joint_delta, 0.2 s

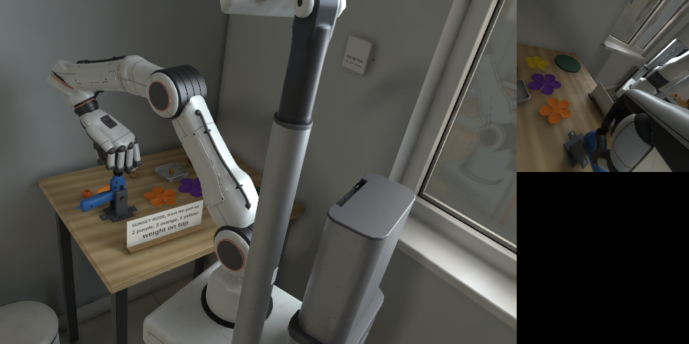R joints 2 36 74 -60 133 114, 579 -84 154, 0 0 -100, -96 -27 0, 4, tips 24 48 154, 25 84 156, 9 62 103, -14 57 92, -30 56 83. Torso joints 447. Base. Camera -293 641 859, 42 -75 -50, -81 -56 16

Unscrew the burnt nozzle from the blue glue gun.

R500502501504494504499t500502500i500501501m500500503r500501502l501500501 B500500500
